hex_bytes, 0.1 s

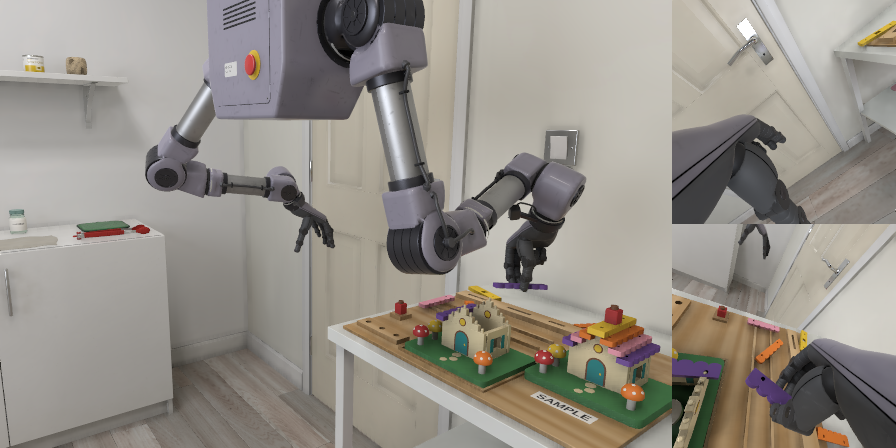R 378 309 1007, -2 99 -12, -11 12 99, 17, tips 15 30 124, 22 63 125, 5 62 125, -12 43 56, -28 41 51. L -60 345 1477, -1 100 0, -81 0 -59, 96, tips 15 12 123, 26 -105 124, 5 -106 125, -16 -106 122, -40 -102 103. Base. Camera 1237, 0 18 98, 100 -1 0

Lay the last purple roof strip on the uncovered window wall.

8D072F7E37EC7D16F9FA6800800800800800800800800800800800800800800800800800800800800800000800800800800800800800800800800800800800800800800800800
